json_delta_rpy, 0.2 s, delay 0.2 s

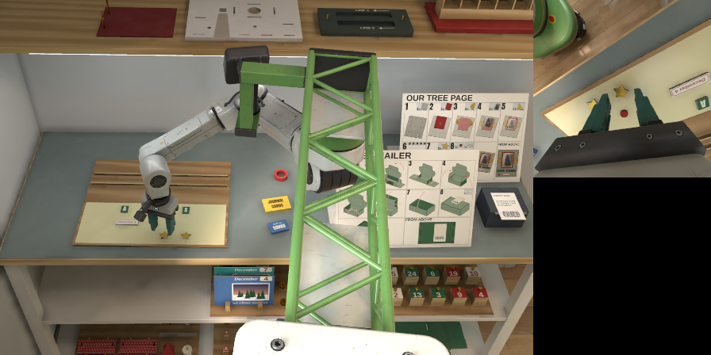R 485 454 845, 0 0 -100, 22 98 0, 43. Base. Camera -694 76 2225, 72 5 -69, 9 -100 3

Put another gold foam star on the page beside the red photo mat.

{"arm": {"position": {"x": 0.7, "y": -0.2, "z": -14.1}}}
